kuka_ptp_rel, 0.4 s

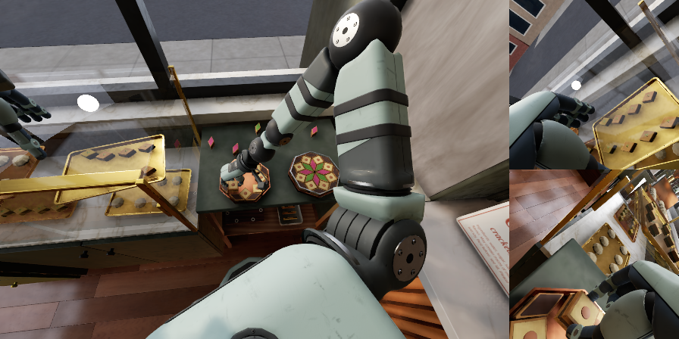R joints 131 23 12 128 -11 7 -76, 401 -114 51, 1 -1 -100, 46 89 -1, 19, tips 12 17 105, 13 60 105, 6 37 58, -8 34 52. L joints 163 30 54 105 66 -26 -19, 471 166 392, 0 0 -100, -100 0 0, 81, tips 13 10 103, 18 -89 104, 3 -89 105, -11 -90 102. Torso joints 837. Base. Head -30 58. Camera 114 -35 615, 46 -26 -85, -50 -87 0

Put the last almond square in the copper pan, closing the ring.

R: PTP_REL {A1 -0.59, A2 -0.19, A3 0.18, A4 0.31, A5 0.01, A6 1.71, A7 0.18}
R: GRIP(3.5)
L: PTP_REL {A1 -0.03, A2 0.00, A3 -0.02, A4 -0.05, A5 -0.01, A6 0.01, A7 -0.04}
